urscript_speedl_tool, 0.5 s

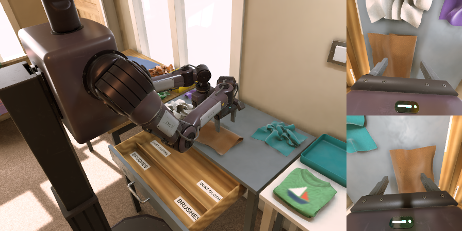R 167 734 898, 1 100 1, -79 1 -61, 90. L 79 735 1012, 0 100 0, 79 0 61, 90. Base. Camera 1613, -6 59 80, 100 10 0

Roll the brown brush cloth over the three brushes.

speedl(in_tool([0.000, -0.003, 0.003, 0.00, 0.00, 0.00]), a=5) # right
rq_move(47) # right
speedl(in_tool([0.000, 0.003, 0.002, 0.00, 0.00, 0.00]), a=5) # left
rq_move(47) # left
set_base([0.000, 0.000, 0.000])
